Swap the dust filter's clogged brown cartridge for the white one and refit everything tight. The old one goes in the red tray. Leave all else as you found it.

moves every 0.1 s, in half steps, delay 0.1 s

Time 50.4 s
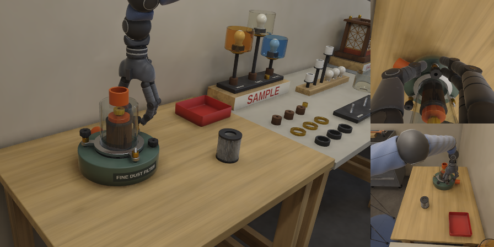C525 R474615501500600500592500461031t500475676i515525678m485531679e576489523

R530496457m500492498
R499494456m500498499
R479496460m500501500
R480500456m500502501
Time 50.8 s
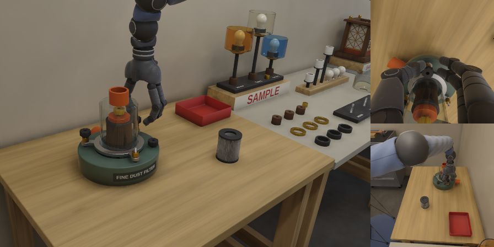C525 R477614494500600500592500460030t500471677i515525678m485523677e575488522

R495500458
R509496462t500504499
R501494483t500505499
R474496519t500506499e482508483
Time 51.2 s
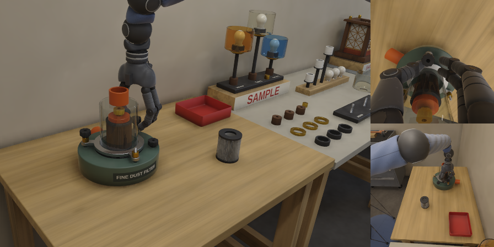C525 R476615486500600500592500461032t500471677i515525678m485525678e573489520

R472498544t500504499e486508488
R499498551t500501500
R516498550t500498500
R512498551
